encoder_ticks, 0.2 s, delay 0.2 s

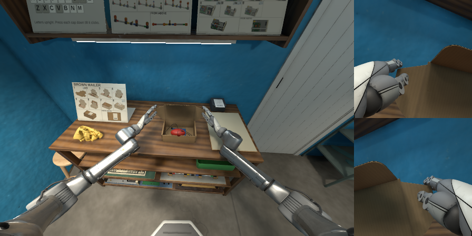R joints 17 34 -35 89 -22 0 110, 689 -141 947, 38 80 -46, 88 -16 44, 39, tips 30 105 101, 29 155 105, 5 166 110, -19 157 105. L joints 20 36 -39 93 18 -4 73, 697 128 949, 32 -82 -47, -89 -10 -44, 40, tips 30 -104 101, 29 -155 105, 4 -166 110, -19 -157 105. Torso joints 803. Base. Head 1 43. Camera 138 1 1506, 73 1 -69, 1 -100 0
2242,2436,1648,3058,1801,2052,3297,39,30,105,101,29,155,105,5,166,110,-19,157,105,2279,2455,1610,3112,2248,2007,2882,40,30,-104,101,29,-155,105,4,-166,110,-19,-157,105,803,0,0,2048,2054,2539

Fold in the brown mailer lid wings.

2229,2431,1645,3081,1795,2035,3293,39,31,104,102,28,154,105,5,165,110,-19,157,105,2259,2444,1619,3136,2232,1990,2877,40,30,-104,101,29,-156,103,4,-166,110,-19,-157,105,803,0,0,2048,2054,2539
